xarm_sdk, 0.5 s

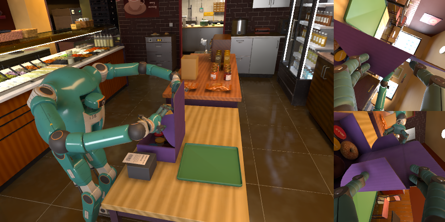R 612 -82 255, 20 96 -19, 24 15 96, 86, tips 0 -52 146, 12 51 147, -12 50 147. L 595 175 253, 34 -91 -24, 38 -10 92, 85, tips 0 52 145, 12 -51 147, -12 -50 147. Base. Camera 942 -988 751, -31 85 -43, 95 32 -4
right.set_servo_cartesian([612.2, -81.7, 254.8, 101.5, -11.7, 166.1])
right.set_gripper_position(577)
right.move_thumb(0.0, -52.4, 145.6)
right.move_index(11.5, 50.5, 146.8)
right.move_middle(-11.5, 50.3, 146.6)
left.set_servo_cartesian([595.5, 175.0, 253.5, 104.9, 18.2, 25.5])
left.set_gripper_position(572)
left.move_thumb(0.0, 51.6, 145.3)
left.move_index(11.5, -50.6, 146.9)
left.move_middle(-11.5, -50.1, 146.6)
base.move(0.0, 0.0, 0.0)

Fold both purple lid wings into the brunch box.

right.set_servo_cartesian([612.5, -87.2, 254.5, 93.5, -13.6, 169.1])
right.set_gripper_position(569)
right.move_thumb(0.0, -50.7, 145.7)
right.move_index(11.5, 50.9, 146.7)
left.set_servo_cartesian([594.7, 182.6, 252.0, 96.0, 20.9, 20.8])
left.set_gripper_position(570)
left.move_thumb(0.0, 51.8, 145.2)
left.move_index(11.5, -50.6, 145.9)
left.move_middle(-11.5, -50.2, 146.7)
base.move(-0.1, -0.2, 0.0)
